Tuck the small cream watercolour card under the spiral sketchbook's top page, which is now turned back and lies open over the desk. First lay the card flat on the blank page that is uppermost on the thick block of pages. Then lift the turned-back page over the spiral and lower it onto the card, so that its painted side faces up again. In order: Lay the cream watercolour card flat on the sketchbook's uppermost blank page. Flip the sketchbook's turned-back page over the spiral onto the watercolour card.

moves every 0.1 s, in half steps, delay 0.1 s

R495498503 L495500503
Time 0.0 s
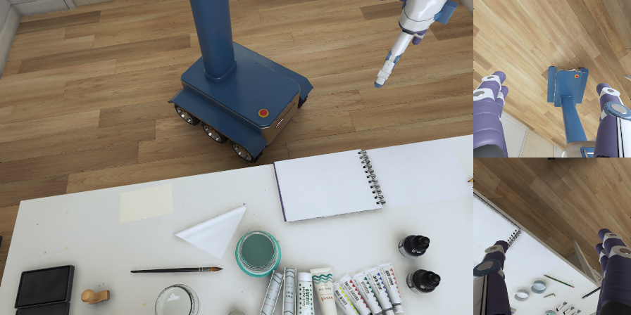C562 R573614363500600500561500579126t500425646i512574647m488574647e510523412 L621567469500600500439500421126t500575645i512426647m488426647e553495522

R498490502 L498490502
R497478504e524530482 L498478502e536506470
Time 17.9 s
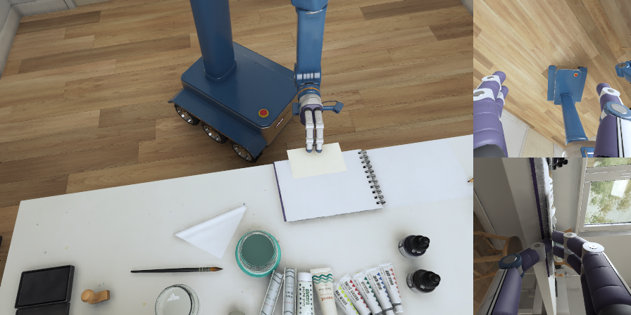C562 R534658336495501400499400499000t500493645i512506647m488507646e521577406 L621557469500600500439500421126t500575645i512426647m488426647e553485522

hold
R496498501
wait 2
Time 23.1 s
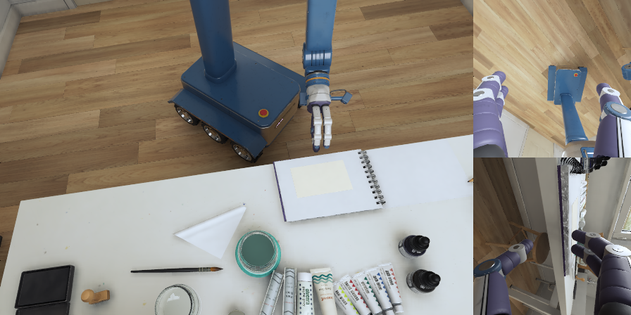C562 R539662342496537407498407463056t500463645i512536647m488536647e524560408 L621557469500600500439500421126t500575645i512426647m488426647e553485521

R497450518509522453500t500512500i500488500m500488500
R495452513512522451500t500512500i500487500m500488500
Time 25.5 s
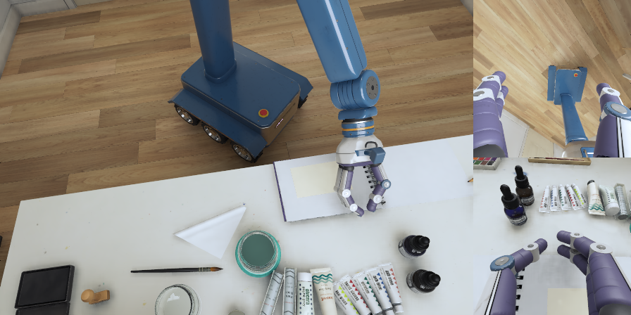C562 R554649295509561421402492483013t500484645i512515647m488515646e507557390 L621557469500600500439500421126t500575645i512426647m488426647e553485522

R486524511
R483514523
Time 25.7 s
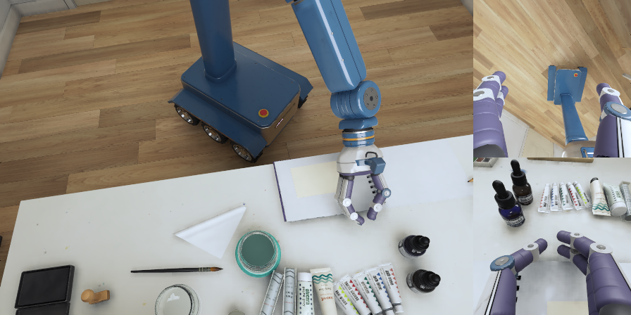C562 R554654292509561421402492483013t500484645i512515647m488515646e507566390 L621557469500600500439500421126t500575645i512426647m488426647e553485522

R484500531
R481492535
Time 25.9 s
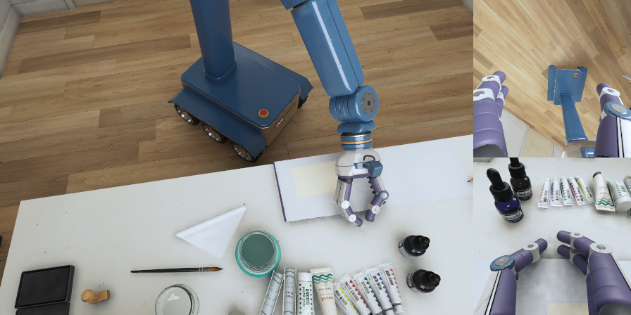C562 R554656293510561421402492482013t500484645i512515647m488515646e507566390 L621557469500600500439500421126t500575645i512426647m488426647e553485522

R481492537
R481494535
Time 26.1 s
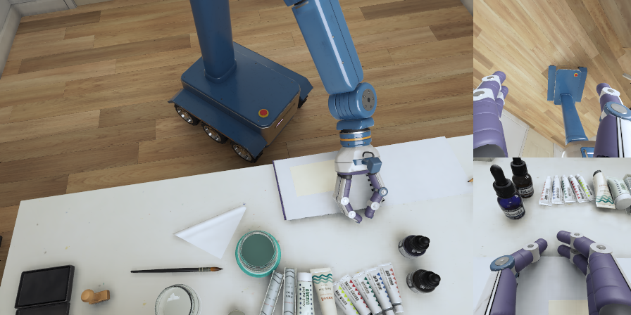C562 R554656295510560421402493482013t500484645i512515647m488515646e508564390 L621557469500600500439500421126t500575645i512426647m488426647e553485522

R482492531
R484480517
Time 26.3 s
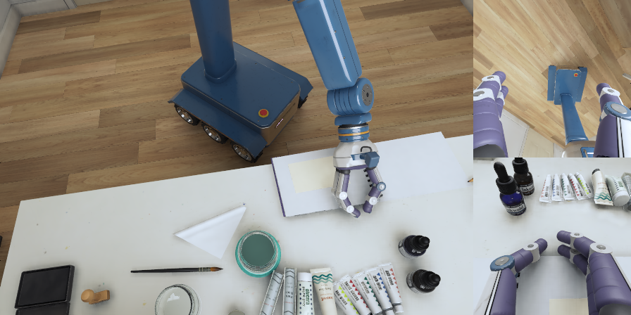C562 R554655298510560421402493482013t500484645i512515647m488515646e508560391 L621557469500600500439500421126t500575645i512426647m488426647e553485521

R486466509
R485456526
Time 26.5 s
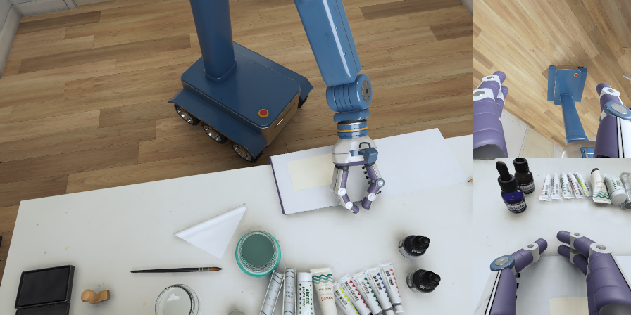C562 R554653299510560421402493482013t500484645i512515647m488515646e508557390 L621557469500600500439500421126t500575645i512426647m488426647e553485521

R484454550498500502500
R493464566493494513500
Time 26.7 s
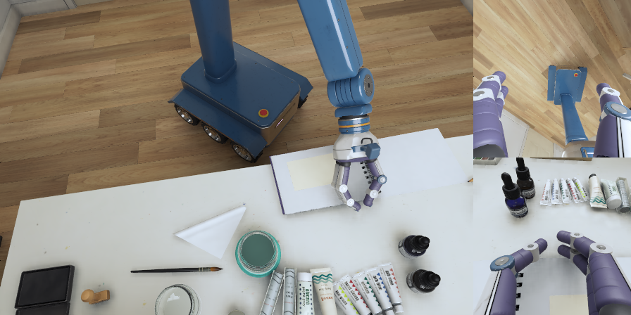C562 R553649302510560421402493482013t500484645i512515647m488515646e508549391 L621557469500600500439500421126t500575645i512426647m488426647e553485521

R504478574489486524500
R512492576487480534500
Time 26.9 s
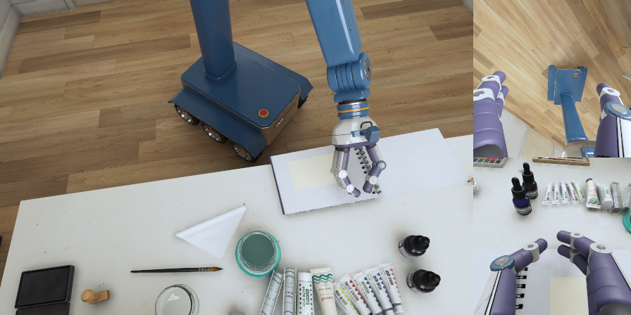C562 R554645309510558419403486479014t500484645i512515647m488515646e511544394 L621557469500600500439500421126t500575645i512426647m488426647e553485521

R518500577484478540500
R522502578483476544500
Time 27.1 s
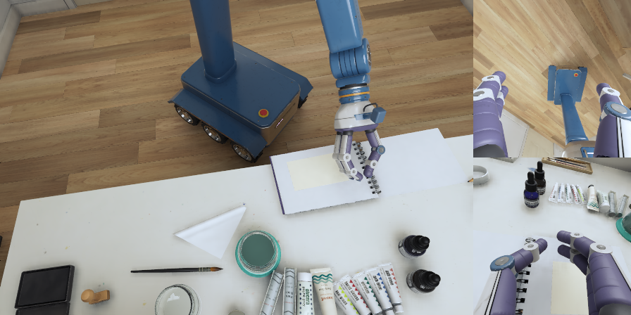C562 R556645317509555417408472472014t500484645i512515647m488515646e516544399 L621557469500600500439500421126t500575645i512426647m488426647e553485521

R523504578483476544500
R523502578484476542500
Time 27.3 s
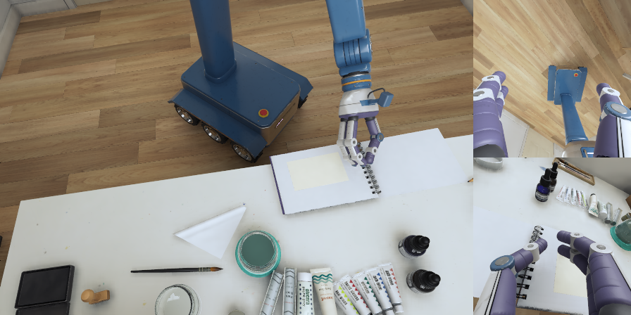C562 R559645326508551414418455466014t500484645i512515647m488515646e521544405 L621557469500600500439500421126t500575645i512426647m488426647e553485521

R523502580484476542500
R523502578484476542500
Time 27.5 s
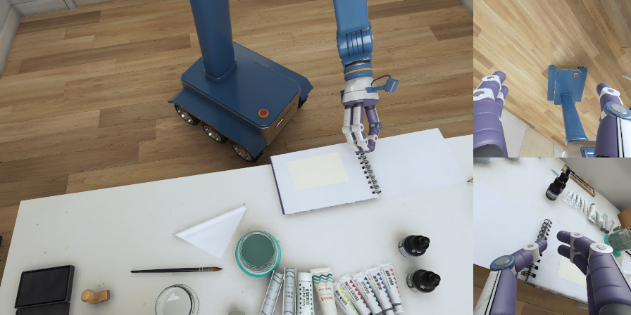C562 R562646334508547412429440462014t500484645i512515647m488515646e525545411 L621557469500600500439500421126t500575645i512426647m488426647e553485521

R524504576484474542500
R523508570484474542500
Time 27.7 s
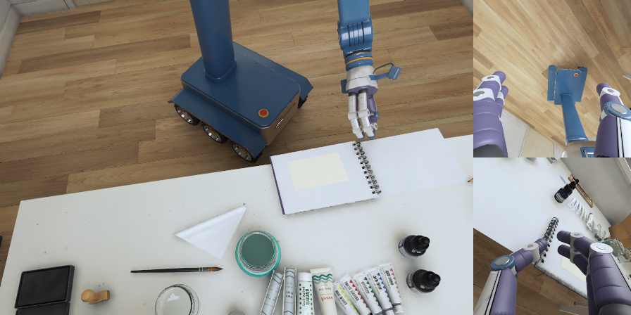C562 R565646343509543410444427460014t500484645i512515647m488515646e529547418 L621557469500600500439500421126t500575645i512426647m488426647e553485521

R525514562484476542500
R526526544484476542500
